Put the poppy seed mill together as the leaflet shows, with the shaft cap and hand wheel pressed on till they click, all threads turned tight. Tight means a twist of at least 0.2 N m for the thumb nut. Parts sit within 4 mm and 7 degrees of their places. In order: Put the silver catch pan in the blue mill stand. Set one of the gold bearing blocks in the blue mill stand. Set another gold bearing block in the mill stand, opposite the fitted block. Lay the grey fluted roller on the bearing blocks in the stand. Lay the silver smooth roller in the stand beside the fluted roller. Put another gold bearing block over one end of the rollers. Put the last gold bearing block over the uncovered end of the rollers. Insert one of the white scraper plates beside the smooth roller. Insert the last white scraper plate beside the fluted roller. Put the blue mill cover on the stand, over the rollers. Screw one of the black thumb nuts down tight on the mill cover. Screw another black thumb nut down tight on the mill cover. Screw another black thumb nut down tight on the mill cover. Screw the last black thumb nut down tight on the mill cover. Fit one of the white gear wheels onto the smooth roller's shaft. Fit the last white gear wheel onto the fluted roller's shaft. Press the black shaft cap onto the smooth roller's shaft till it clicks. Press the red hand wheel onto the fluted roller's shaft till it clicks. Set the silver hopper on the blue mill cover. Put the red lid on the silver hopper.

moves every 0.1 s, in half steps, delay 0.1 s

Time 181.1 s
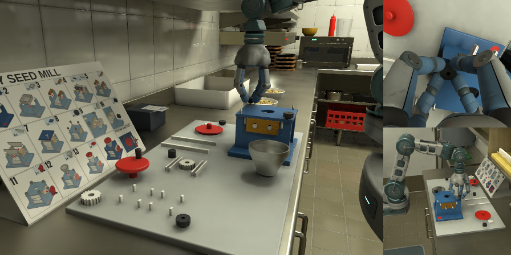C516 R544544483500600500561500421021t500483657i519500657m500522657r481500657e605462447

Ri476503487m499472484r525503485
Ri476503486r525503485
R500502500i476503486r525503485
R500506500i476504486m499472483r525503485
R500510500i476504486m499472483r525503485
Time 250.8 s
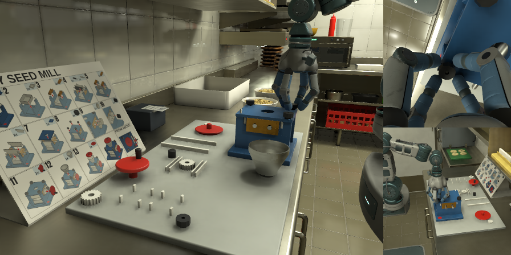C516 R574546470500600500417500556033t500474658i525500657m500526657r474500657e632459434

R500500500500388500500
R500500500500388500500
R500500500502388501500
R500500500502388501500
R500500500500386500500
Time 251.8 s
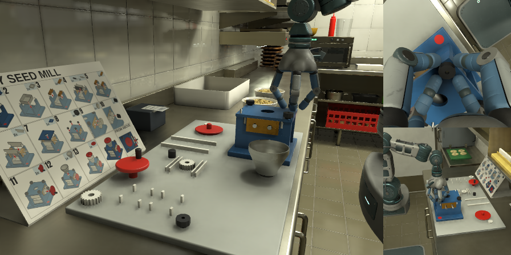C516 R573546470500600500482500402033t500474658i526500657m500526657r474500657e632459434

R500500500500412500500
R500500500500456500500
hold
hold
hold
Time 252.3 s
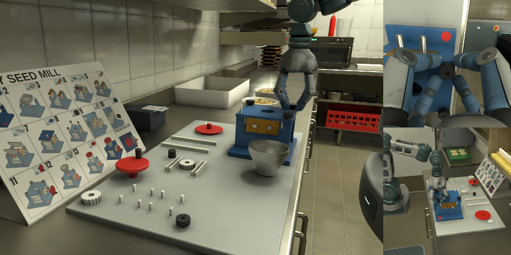C516 R574546470500600500541500409033t500474658i525500657m500526657r474500657e632459434

Rt500505500i495500500m500496500r505500500
hold
Rt500505500
Rt500505500i495500500m500496500r505500500
Rt500501500i495500500m500496500r505500500
Ri500500499r500500499
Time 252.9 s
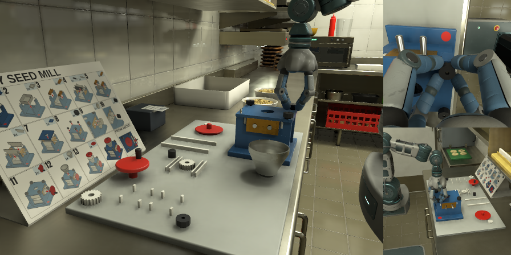C516 R574546470500600500541500409023t500479658i521500658m500521658r479500658e632459434

Rt500507497i491500496m500493497r509500496
Rt500518491i475500486m500477487r525500486
Rt500527484i462500474m500464475r538500474
Rt500529481i460500470m500461471r540500470
R500498500500524500500t500528482
R501498498500568500500
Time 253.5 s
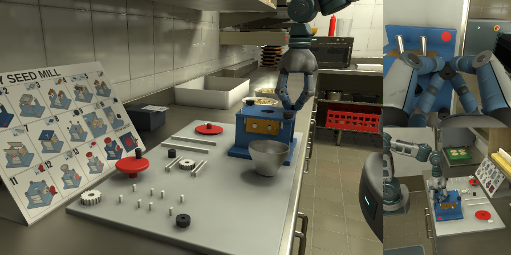C516 R574546470500600500535500406018t500482657i519500657m500519657r481500657e632459434

R501498498502602501500e505500503
R501498498500612500500
R501498498500612500500
R498498499500612500500
R498498499500614500500
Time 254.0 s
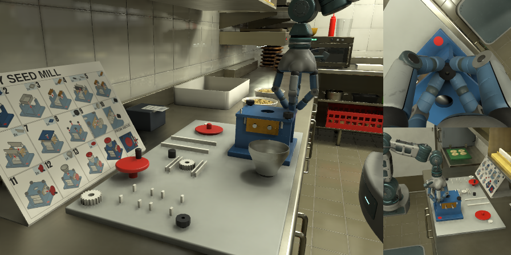C516 R574546470500600500450500413018t500482657i519500657m500519656r482500657e633459435

R498498499500614500500
R498498499500612500500
R498498499500612500500
R498498499500614500500
R498498499500614500500
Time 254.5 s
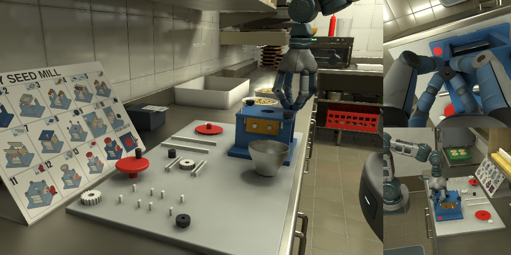C516 R574546470500600500400500500018t500482657i518500657m500519656r481500657e632458434

R500496500500612500500
R500496500500612500500e503500502
R500498500500614500500
R500496500502614501500
R499496502500612500500
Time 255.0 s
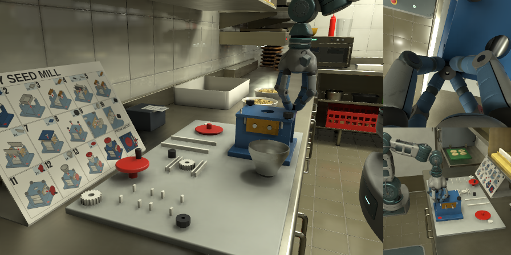C516 R574546470500600500459500591018t500482657i518500657m500519656r481500657e632459434

R500496500499612502500
R500496500500614500500
R500496500500614500500
R500496500500614500500e501500498
R500496500500614500500
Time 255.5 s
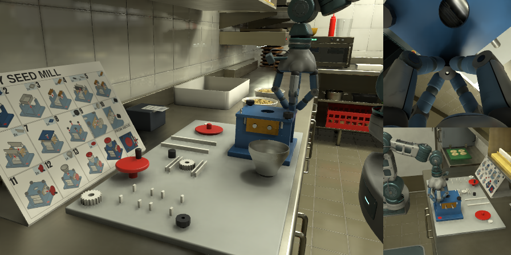C516 R574546470500600500549500587018t500482657i518500657m500519656r481500657e631459433

R500496500500614500500
R500496500500614500500
R500496500500616500500
R500496500500616500500e499500497
R500496500501592498500
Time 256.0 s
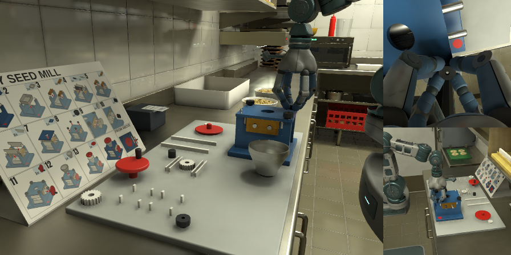C516 R574546470500600500600500494019t500482657i519500657m500519657r481500657e631459432

R500496500500550500500
hold
hold
Rt500526483m500461470
hold
hold
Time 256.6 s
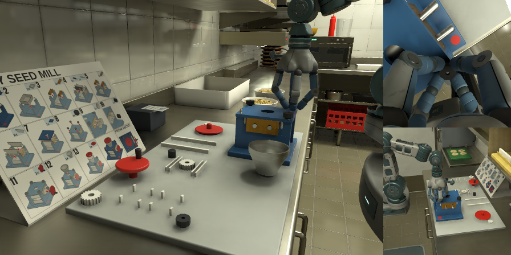C516 R574546470500600500597500474019t500482657i519500657m500520657r481500657e630459431

R502494501
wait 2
Rt500514493i478500488m500478488r522500488
Rt500501500i501500500m500501500r501500500
Rt500498500i502500500m500502500r498500500
Rt500496500i504500500m500504500r496500500
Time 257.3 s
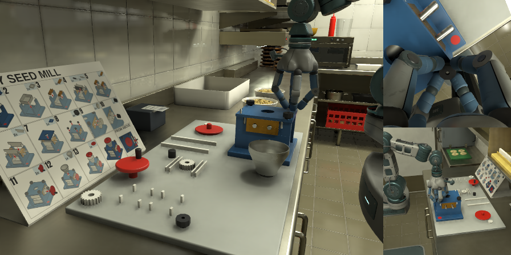C516 R574546470500600500596500474022t500481657i520500657m500521657r480500658e631459431

Rt500493499i506500499m500506499r494500499
Rt500493500i506500500m500507500r494500499
Rt500495500m500503500
Rr498500500
R501498498
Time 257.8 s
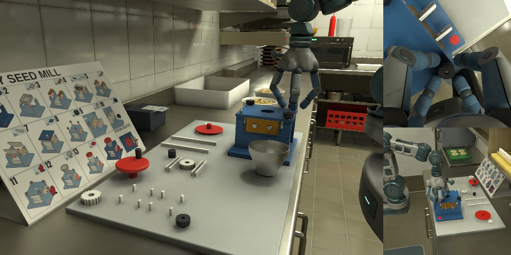C516 R574545470500600500596500472036t500472657i527500657m500528657r472500657e631459431

R501494498
R498486499
R498476499
R500474500
R500478500
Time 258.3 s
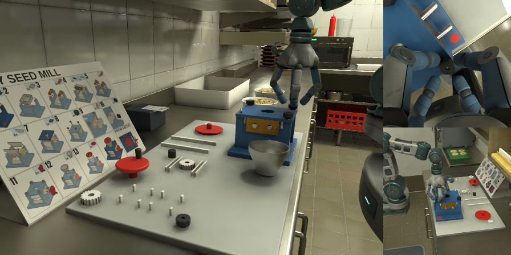C516 R574542470500600500596500472036t500472657i527500657m500527657r472500657e632459431

R500486500
R500492500
hold
hold
hold
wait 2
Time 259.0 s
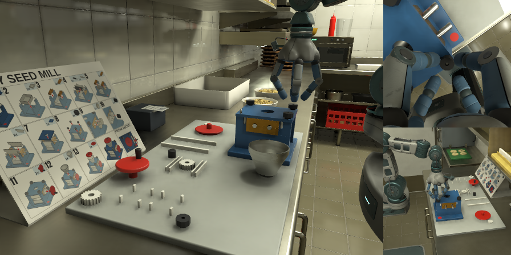C516 R574539470500600500596500472036t500472657i527500657m500527657r472500657e632459430

R498504499
hold
R500502500
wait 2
R492498495500492500500t500498500i502500500m500502500r498500500
R480498487500482500500
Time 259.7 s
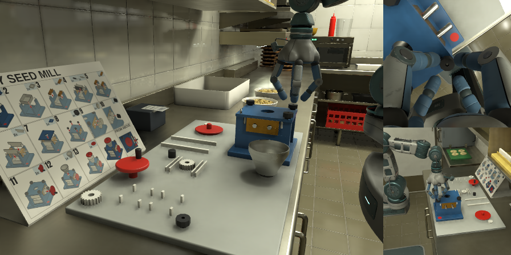C516 R574540470500600500596500473036t500472657i527500657m500527657r472500657e632459430

R459498471500464500500
R442500457500448500500
R425504444500430500500
R413508436500420500500
R409510431500416500500
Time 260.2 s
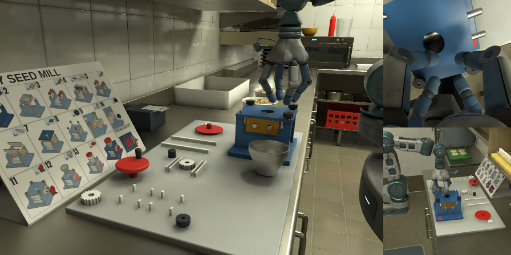C516 R559540459500600500598500519040t500470657i529500657m500529657r470500657e622459434

R411514428500414500500
R415516425499414502500
R419518423499414502500
R423520421499416502500
R424524419499416502500
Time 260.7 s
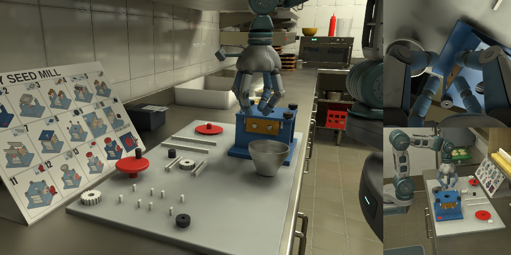C516 R536544440501600500555500583040t500470657i529500657m500529657r470500657e603459434

R428526417499414502500
R431526412499414502500
R435524410501414503500
R439524407501414503500e430518468
R443524405499414502500e432522465
